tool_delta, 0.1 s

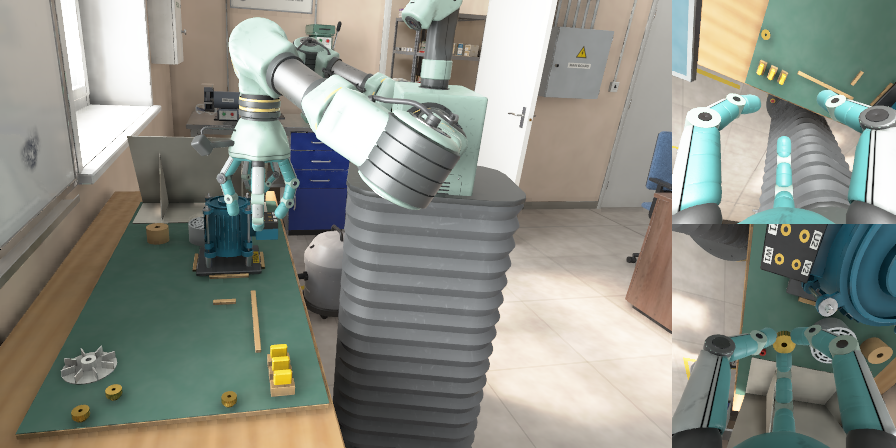R -191 387 1247, 0 100 0, -100 0 5, 19, tips 0 -18 145, 15 8 146, -15 9 145. L -106 260 703, 0 100 0, -92 0 40, 64, tips 0 47 147, 32 -18 147, -32 -18 147. Base. Camera 576, 2 36 93, 100 -6 0

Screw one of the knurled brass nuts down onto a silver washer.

R525507477500500448485t500508497i489493494m511495495 L500500500500500500488t500488500i497502500m504502500 B500500500
